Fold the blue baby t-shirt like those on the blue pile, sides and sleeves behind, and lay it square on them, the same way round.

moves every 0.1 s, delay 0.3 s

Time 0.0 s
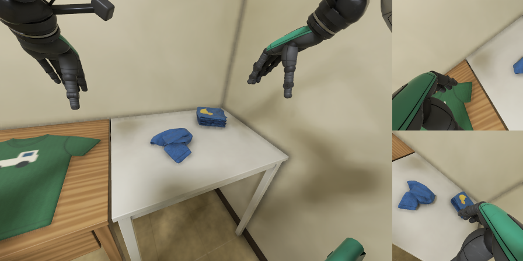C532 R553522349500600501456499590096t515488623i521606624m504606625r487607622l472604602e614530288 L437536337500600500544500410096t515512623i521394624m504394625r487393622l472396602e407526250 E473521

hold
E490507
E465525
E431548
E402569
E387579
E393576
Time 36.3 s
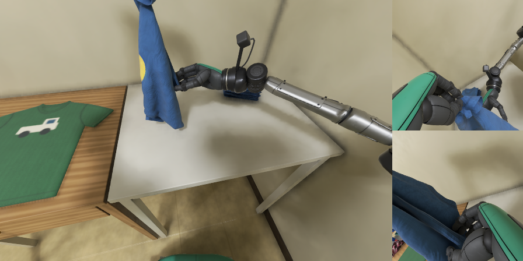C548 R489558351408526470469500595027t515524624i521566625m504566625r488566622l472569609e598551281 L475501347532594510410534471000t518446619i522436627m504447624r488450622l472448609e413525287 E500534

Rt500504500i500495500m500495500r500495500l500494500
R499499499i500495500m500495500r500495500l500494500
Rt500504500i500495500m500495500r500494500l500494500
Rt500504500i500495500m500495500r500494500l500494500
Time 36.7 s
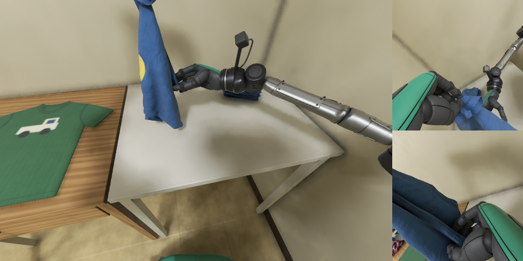C548 R488558351408526471469500595018t515527624i521560625m504560625r488560622l472563609e598551281 L475501347532594510410534471000t518446619i522436627m504447624r488450622l472448609e413525287 E500534

Rt500504500i500494500m500495500r500494500l501494500
Rt500504501i500494500m500495500r500494500l501494500
Rt500504500i500494499m500495500r500495500l501495500
Rt500505500i500495498m500495500
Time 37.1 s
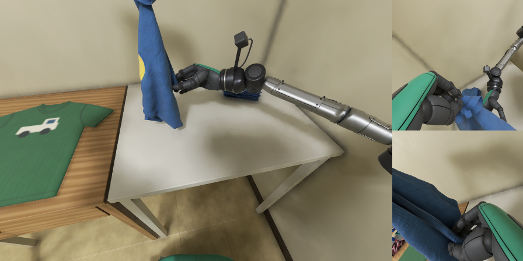C548 R488558351408526471469500595007t515532624i521554626m504554625r488553622l472555610e598551281 L475501347532594510410534471000t518446619i522436627m504447624r488450622l472448609e413525287 E500534

Rt500507500
hold
Rt500504499i499500500
Rt501512496i499494498m500495498
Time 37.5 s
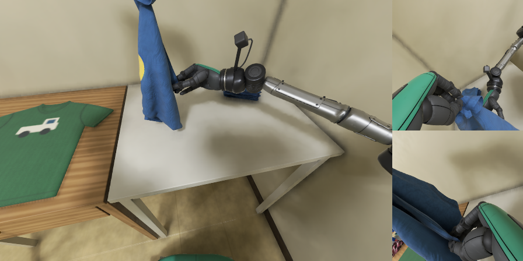C548 R488558351408526471469500595000t515534625i521549625m504549626r488548622l473550610e598551281 L475501347532594510410534471000t518446619i522436627m504447624r488450622l472448609e413525287 E500534

Rt502520493i499490497m501493497
Rt503524491i499487495m501493496
hold
Rt502524491i498488495
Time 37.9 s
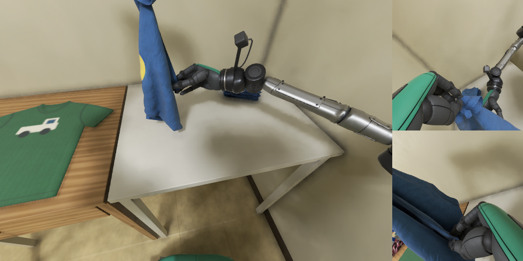C548 R488558351408526471469500595000t515536625i521550626m504548626r488547622l473549610e598551281 L475501347532594510410534471000t518446619i522436627m504447624r488450622l472448609e413525287 E500534

hold
R504495503502501497500 L498500503501497499500
R509488507505502494500 L495499507501493499500
R512483509506503492500 L493499509501490499500
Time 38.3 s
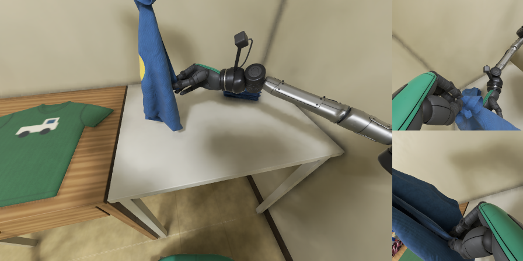C548 R488558351408526471469500595000t516537625i522549625m505547626r488547622l473549610e598551281 L475501347532594510410534471000t518446619i522436627m504447624r488450622l472448609e413525287 E500534

R512484508506502491500e506473501 L494498509501490499500
R512484509507502491500 L494499510501490498500
R512484510507503491500 L494499510501490498500
R512484509507503491500 L494499510501489498500
